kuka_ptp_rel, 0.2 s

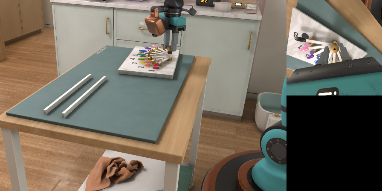R joints 32 -3 119 0 63 -84, 513 -278 804, 0 0 -100, -79 61 0, 34. Camera 254 881 1138, 27 -87 -42, -95 -31 4

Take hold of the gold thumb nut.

PTP_REL {A1 -0.07, A2 -0.03, A3 0.06, A4 -0.13, A5 -0.14, A6 -24.19}
